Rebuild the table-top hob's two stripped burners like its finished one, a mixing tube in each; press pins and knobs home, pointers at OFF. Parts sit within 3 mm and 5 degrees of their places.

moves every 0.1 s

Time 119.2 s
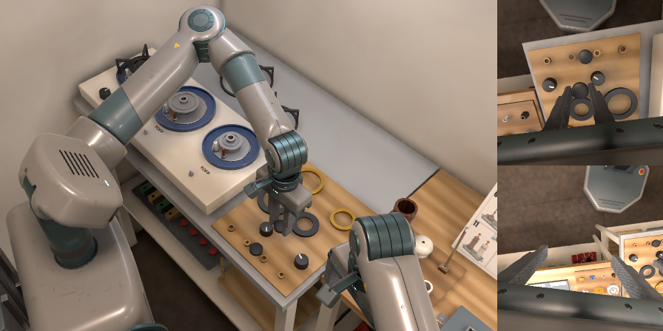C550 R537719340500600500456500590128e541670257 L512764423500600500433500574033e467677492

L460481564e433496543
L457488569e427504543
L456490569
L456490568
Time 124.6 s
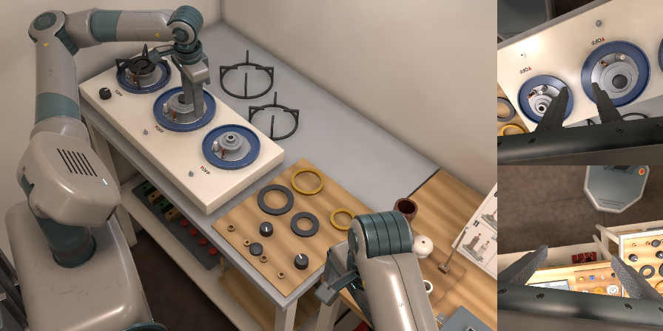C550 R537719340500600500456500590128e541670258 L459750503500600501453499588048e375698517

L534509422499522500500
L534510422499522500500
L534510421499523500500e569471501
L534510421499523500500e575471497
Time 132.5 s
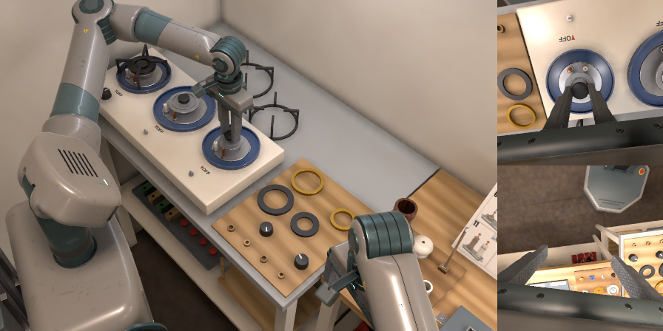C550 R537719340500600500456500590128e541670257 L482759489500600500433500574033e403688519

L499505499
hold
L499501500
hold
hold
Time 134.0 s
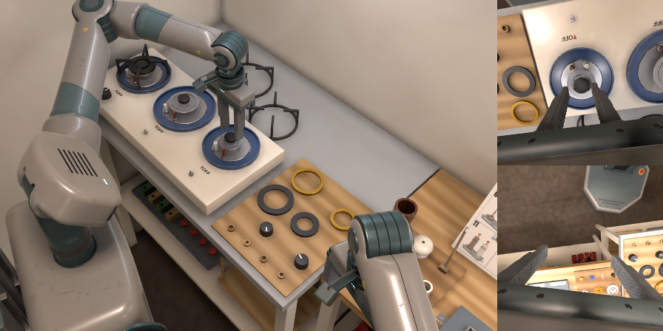C550 R537719340500600500456500590128e541670257 L484754488500600500433500574045e404686518

L540483482
L554502476
L563516473
L566522472500500500540e574495481
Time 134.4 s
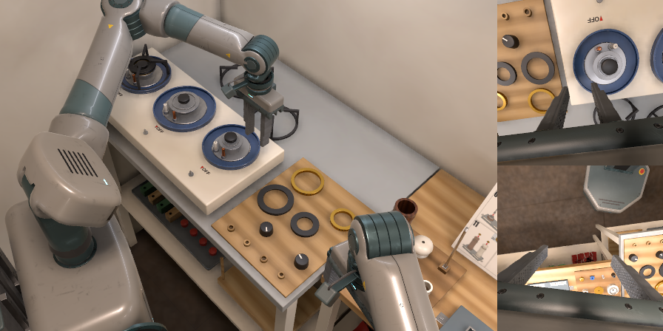C550 R537719340500600500456500590128e541670257 L503754481499600500433499574045e422681515

L566522471500500499540
L565522471500500499540
L563524473500500499520
L558526475
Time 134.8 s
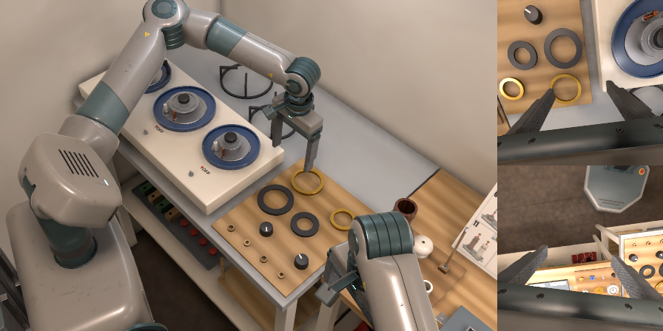C550 R537719340500600500456500590128e541670257 L525762471499600500433499574104e446681507

L542528482
L525527489
L510519496
hold
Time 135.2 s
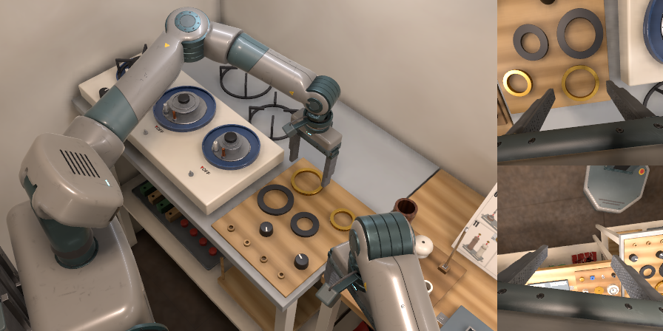C550 R537719340500600500456500590128e541670257 L534771468499600500433499574104e458686501

hold
hold
hold
L499511500e503504499
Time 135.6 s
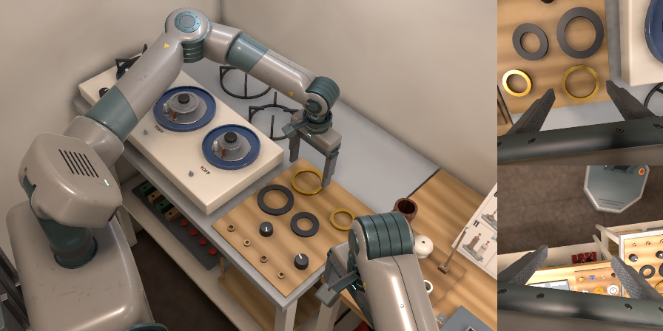C550 R537719340500600500456500590128e541670257 L534771467500600500433500574104e458687502

L499523500
L498531500
L499529501
L498519500
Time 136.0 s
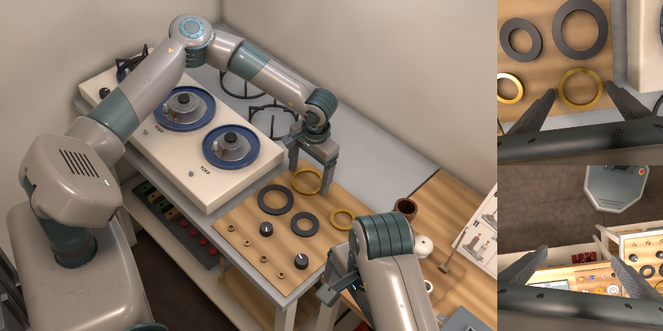C550 R537719340500600500456500590128e541670257 L534781468499600500433500574104e459691502

L499509500
hold
hold
hold
L499499500500500499460
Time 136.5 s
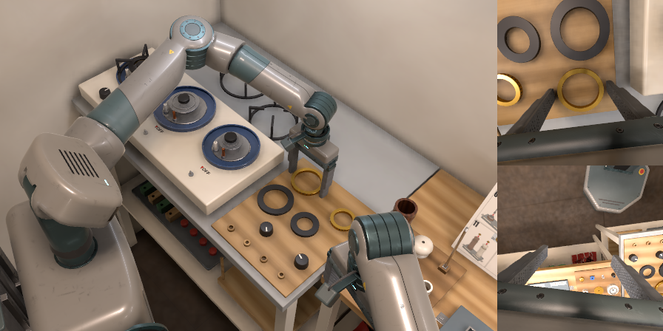C550 R537719340500600500456500590128e541670257 L534782468500600500433500574104e460692502

L499499500500500500460
L499499500500500500460
L499499500500500500490
L499499500500500500490
L499499500500500500490
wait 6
L498499500
hold
hold
hold
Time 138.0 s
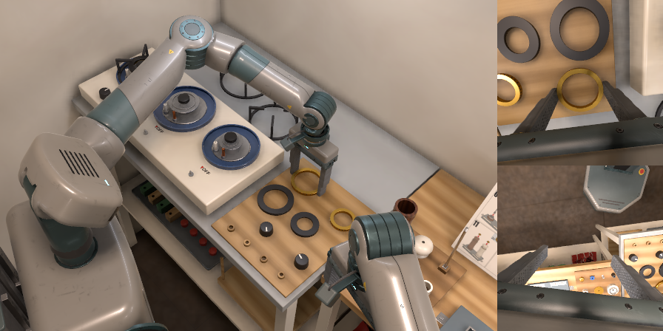C550 R537719340500600500456500590128e541670257 L534782468500600500433500574089e459692502

L499484500
L499468500
L498445501e493472498
L492432504e486466500
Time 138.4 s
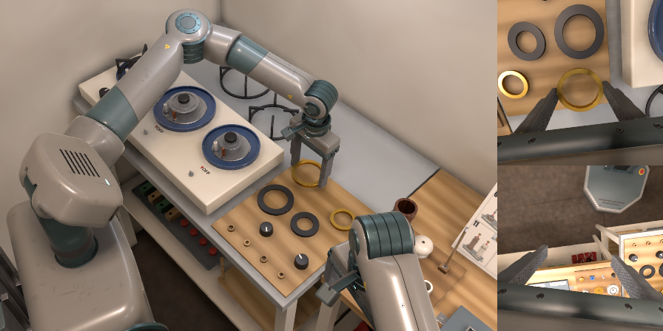C550 R537719340500600500456500590128e541670257 L534771468500600500433500574089e458688502

L476435516e471468508
L457449528
L442470539
L434485545
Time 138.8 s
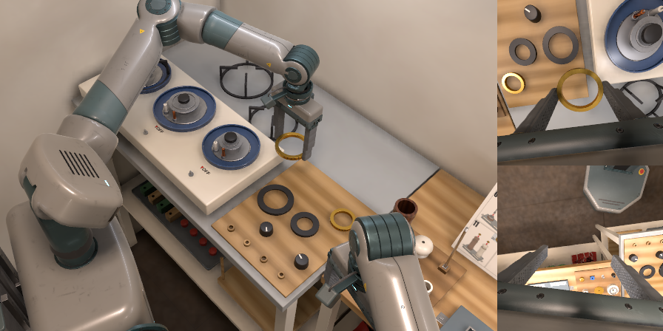C550 R537719340500600500456500590128e541670257 L520755478500600500433500574089e443679507

L430495548e427508527
L429498548e425512523
L429498547e424516519
L428499547e424519514
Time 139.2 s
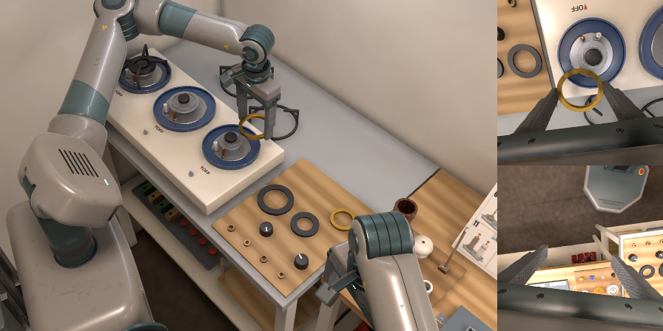C550 R537719340500600500456500590128e541670257 L496754494501600500433501574089e417683516

L429499547e425523510
L429499547e426525505
L429499547e429526500
L429499547
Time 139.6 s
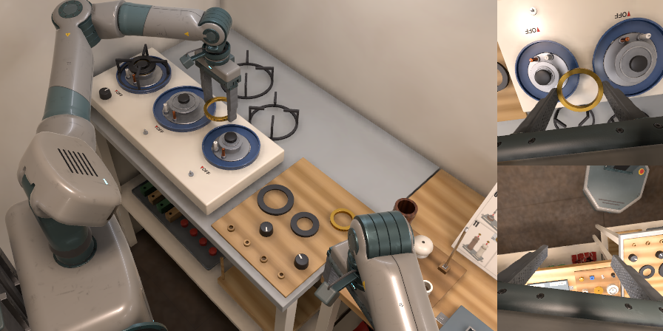C550 R537719340500600500456500590128e541670257 L472754511501600500433501574089e390691519

L430499546
L434500544
L447504535
L462509525
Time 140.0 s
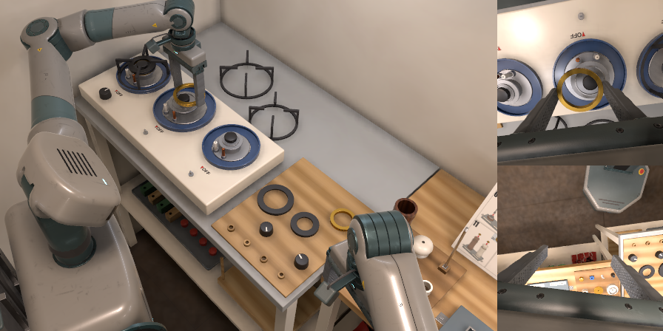C550 R537719340500600500456500590128e541670257 L451754525501600499433501574089e369702516

L479508513
hold
L497500501
L499499499
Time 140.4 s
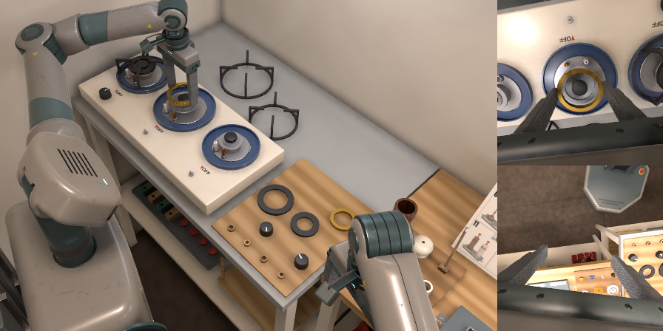C550 R537719340500600500456500590128e541670257 L448756527500600500433500574089e365705515

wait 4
L500498498
hold
L500498498
hold
hold
L500506499
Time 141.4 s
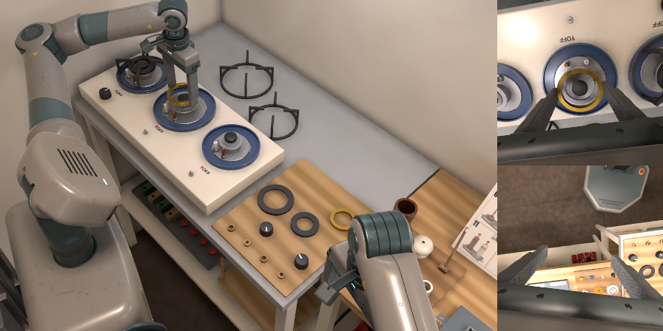C550 R537719340500600500456500590128e541670258 L448757527500600500433500574089e365705515

L500513499
L499515499
L499511499
L499507499
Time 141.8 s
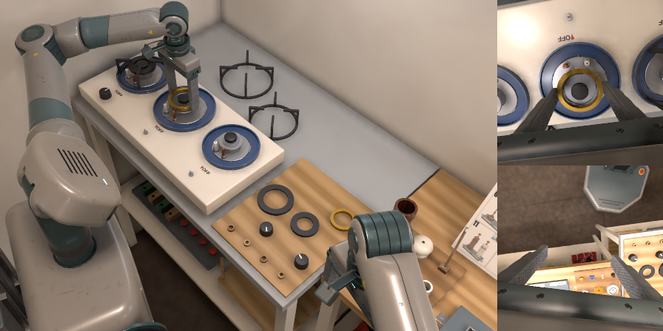C550 R537719340500600500456500590128e541670258 L448762527500600500433500574089e365706514

L500505498
L500503498
hold
hold
L499500499500500500512
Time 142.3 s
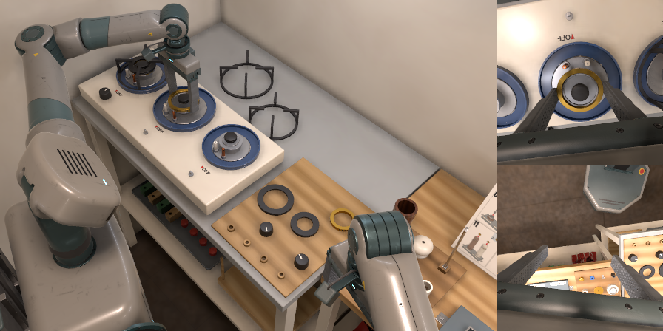C550 R537719340500600500456500590128e541670258 L448763527500600500433500574089e365706514

hold
L499500499
hold
hold
hold
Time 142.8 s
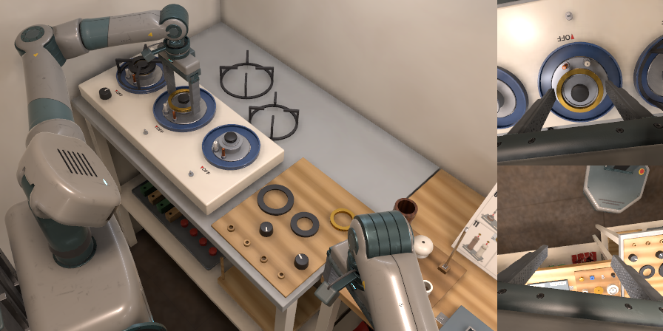C550 R537719340500600500456500590128e541670258 L448763527500600500433500574101e365706514

L500487499
L501475498
L511463490
L522462479
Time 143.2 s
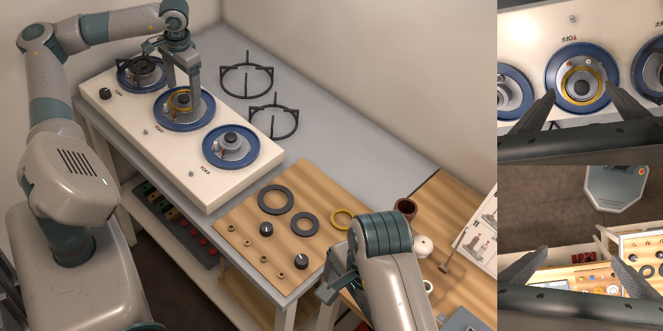C550 R537719340500600500456500590128e541670258 L450755526500600500433500574101e366705515

L539473466e537472509
L550488456e547467509
L557500450
L559504447500500500479
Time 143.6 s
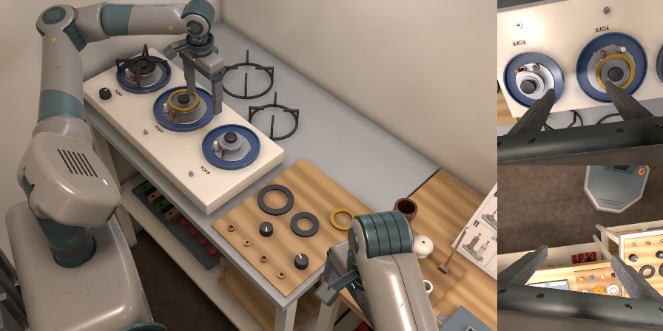C550 R537719340500600500456500590128e541670258 L467751511499600500433499574101e381695518

L560505446
L560505446e569475500
L561505446e571476496
L561505446e574478491
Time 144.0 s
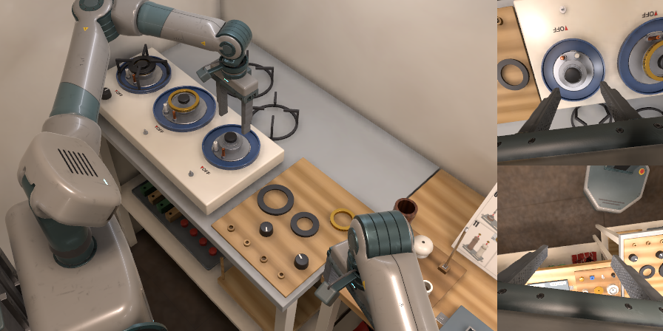C550 R537719340500600500456500590128e541670258 L488753493499600501433499574080e404685518

L561505446e575481487
L561505447e575485483
L561505447e574489479
L560505447e574492474
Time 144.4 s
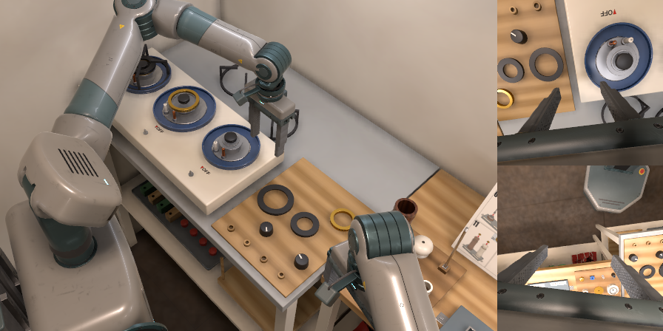C550 R537719340500600500456500590128e541670257 L509755475499600500433499574080e430679512

L560505447e572494470
L560504447e571496465
L560505447e568499462
L560505447e566502458
